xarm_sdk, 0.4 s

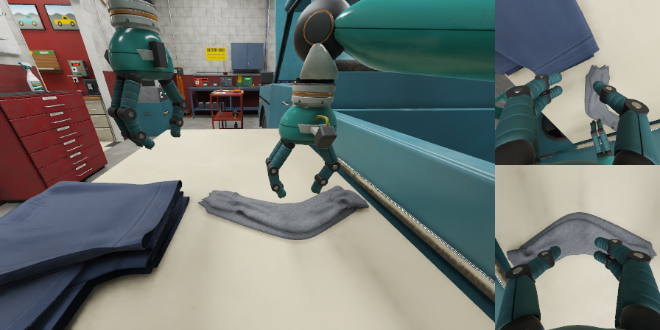R 483 -96 889, 0 0 -100, -4 100 0, 50, tips 0 -34 146, 12 33 147, -12 33 147. L 507 155 983, -1 0 -100, 88 -48 -1, 46, tips 0 32 145, 12 -31 147, -12 -31 147. Base. Head 0 26. Camera 200 0 1069, 90 0 -43, 0 -100 0
right.set_servo_cartesian([482.5, -95.8, 888.9, 179.8, 0.0, -177.8])
right.set_gripper_position(339)
right.move_thumb(0.0, -34.2, 145.7)
right.move_index(11.5, 33.5, 146.9)
right.move_middle(-11.5, 32.9, 146.5)
left.set_servo_cartesian([506.9, 155.3, 983.0, -179.7, 0.3, 61.6])
left.set_gripper_position(312)
left.move_thumb(0.0, 32.4, 145.5)
left.move_index(11.5, -31.0, 146.7)
left.move_middle(-11.5, -31.1, 147.0)
base.move(0.0, 0.0, 0.0)
head.move(0.0, 25.8)

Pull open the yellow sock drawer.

right.set_servo_cartesian([486.2, -95.0, 879.7, 179.7, -0.1, -178.0])
right.set_gripper_position(376)
right.move_thumb(0.0, -37.2, 145.7)
right.move_index(11.5, 36.5, 146.9)
right.move_middle(-11.5, 35.9, 146.5)
left.set_servo_cartesian([507.2, 154.6, 982.8, -179.6, 0.2, 61.7])
left.set_gripper_position(311)
left.move_thumb(0.0, 31.7, 145.5)
left.move_index(11.5, -31.4, 146.8)
left.move_middle(-11.5, -31.6, 147.1)
